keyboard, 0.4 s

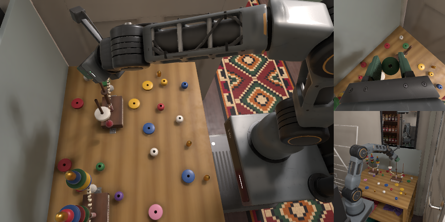R -165 431 336, -61 71 35, 50 0 87, 42. Base. Camera 716, 5 90 44, 100 -6 0

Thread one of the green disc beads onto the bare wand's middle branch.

> f49 x10
